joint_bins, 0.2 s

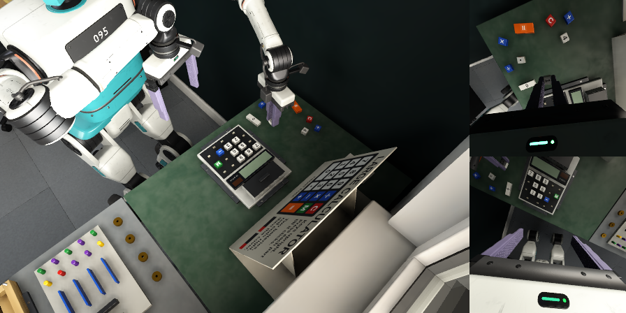R joints 110 12 -86 97 -69 96 -93, 372 8 255, 0 0 -100, 0 -100 0, 128. L joints 96 29 -108 70 -81 78 101, 572 206 71, 1 0 -100, 88 -47 1, 18. Torso joints 294. Base. Camera 830 -403 905, -30 43 -85, 85 52 -3

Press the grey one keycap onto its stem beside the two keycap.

128 128 128 128 128 128 128 255 132 128 126 165 123 123 184 1 128 128 128 128
